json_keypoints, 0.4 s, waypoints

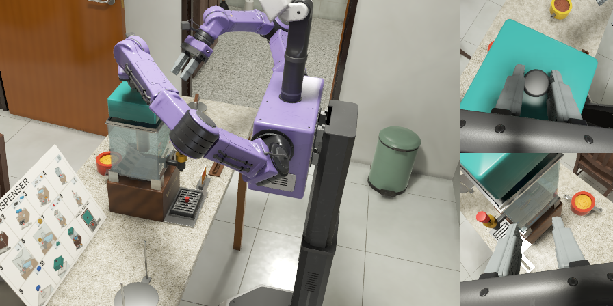R 428 -110 417, 41 57 -71, 81 -59 0, 40. L 498 66 453, 17 -62 -77, -96 -27 0, 31. Base. Camera -56 1389 1206, 16 -80 -57, -97 -23 5
{"right": {"points": [378.6, -177.8, 502.3, 403.7, -92.3, 416.5, 452.3, -127.6, 416.6]}, "left": {"points": [477.1, 140.4, 545.4, 473.6, 59.7, 453.1, 522.4, 73.3, 453.3]}, "base": [0.0, 0.0, 0.000]}

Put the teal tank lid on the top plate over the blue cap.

{"right": {"points": [378.3, -177.6, 502.4, 403.4, -92.1, 416.6, 452.1, -127.4, 416.7]}, "left": {"points": [477.0, 141.8, 540.1, 487.1, 65.0, 447.9, 507.4, 70.4, 448.0]}}
